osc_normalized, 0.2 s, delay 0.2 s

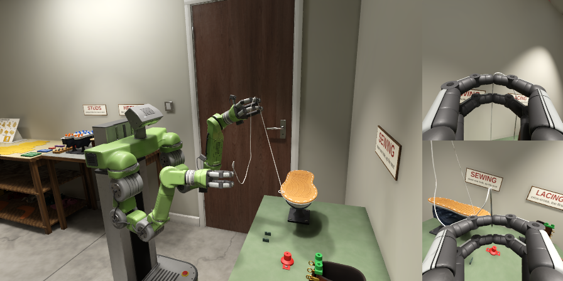R 601 -197 1070, 98 19 0, 18 -94 29, 0, tips 18 -7 130, 18 5 130, -18 6 130, -18 -6 130. L 648 1 1326, 87 -27 41, -37 -91 17, 0, tips 18 7 131, 18 -5 131, -18 -6 131, -18 6 131. Base. Camera 890 -1037 1444, -40 89 -24, 92 40 -5

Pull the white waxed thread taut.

[0.041, 0.165, -0.068, 0.134, 0.039, 0.052, 1.00, 0.000, 0.000, 0.000, 0.000, 0.000, 0.000, 0.000, 0.000, 0.000, 0.000, 0.000, 0.000, -0.052, 0.046, 0.138, 0.000, 0.000, 0.000, 1.00, 0.000, 0.000, 0.000, 0.000, 0.000, 0.000, 0.000, 0.000, 0.000, 0.000, 0.000, 0.000, 0.000, 0.000, 0.000]
